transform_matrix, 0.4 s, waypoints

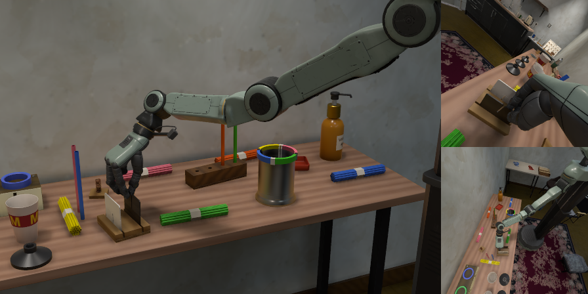R 693 387 98, 0 0 -100, 10 100 0, 0, tips 20 46 148, 31 63 151, 8 63 149, -14 46 73. Camera -665 1116 814, 73 -58 -36, -62 -79 0
matrix: -0.995 0.096 -0.001 0.693 0.096 0.995 -0.001 0.387 0.000 -0.001 -1.000 0.098; gripper: 0.000; thumb: 0.020 0.046 0.148; index: 0.031 0.063 0.151; middle: 0.008 0.063 0.149; ring: -0.014 0.046 0.073

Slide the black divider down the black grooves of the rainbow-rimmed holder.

matrix: -0.991 0.130 0.000 0.692 0.130 0.991 -0.002 0.382 0.000 -0.002 -1.000 0.205; thumb: 0.021 0.058 0.145; index: 0.029 0.056 0.148; middle: 0.008 0.059 0.147; ring: -0.014 0.047 0.073
